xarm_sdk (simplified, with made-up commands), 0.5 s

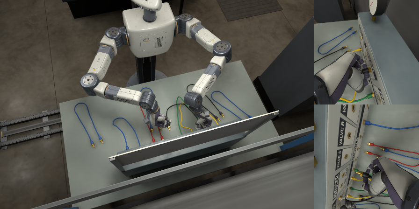R 644 -45 170, 45 79 -42, 0 -47 -88, 3, tips 18 33 107, 19 57 109, 6 45 63, -10 44 55, -22 42 51. L 718 123 156, 57 -29 -77, 2 -93 37, 2, tips 15 -35 105, 18 -59 109, 7 -45 62, -10 -42 56, -22 -42 51. Base. Camera 983 -241 1350, -37 13 -92, 27 96 2
right.set_servo_cartesian([644.4, -45.0, 170.4, -115.2, -12.5, -24.2])
right.set_gripper_position(30)
right.move_thumb(18.2, 32.6, 106.9)
right.move_index(18.9, 57.1, 108.6)
right.move_middle(6.3, 44.9, 62.6)
right.move_ring(-10.2, 44.0, 55.2)
right.move_little(-21.9, 41.9, 50.6)
left.set_servo_cartesian([717.7, 122.7, 155.6, 154.5, -31.4, 14.9])
left.set_gripper_position(20)
left.move_thumb(15.4, -34.7, 105.4)
left.move_index(18.1, -58.7, 108.6)
left.move_middle(6.6, -45.2, 62.4)
left.move_ring(-10.0, -42.4, 56.2)
left.move_little(-21.7, -41.9, 51.1)
base.move(0.0, 0.0, 0.0)

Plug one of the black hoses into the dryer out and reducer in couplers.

right.set_servo_cartesian([647.1, -45.6, 168.4, -115.3, -12.3, -24.1])
right.set_gripper_position(0)
right.move_thumb(18.9, 41.1, 102.3)
right.move_index(21.5, 44.8, 101.2)
right.move_middle(6.3, 44.8, 62.7)
right.move_ring(-10.3, 44.1, 54.9)
right.move_little(-21.3, 41.9, 50.9)
left.set_servo_cartesian([717.0, 122.0, 154.8, 154.3, -31.8, 14.9])
left.set_gripper_position(0)
left.move_thumb(21.1, -55.1, 92.4)
left.move_index(23.6, -35.4, 92.6)
left.move_middle(6.7, -45.2, 62.3)
left.move_ring(-10.1, -42.6, 55.9)
left.move_little(-21.3, -41.5, 51.4)
base.move(0.0, -0.2, 0.0)
